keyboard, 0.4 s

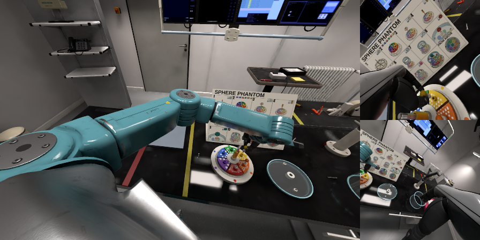R 474 144 -68, 0 100 0, 63 0 77, 96, tips 15 -12 123, 21 106 124, 4 106 125. L 302 455 326, -3 100 -7, -12 -7 -99, 6, tips 15 -31 124, 16 -59 125, 7 -45 63. Base. Head 39 42. Camera 571, 0 67 74, 100 0 0

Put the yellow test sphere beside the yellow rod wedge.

L> d1 f4 x6
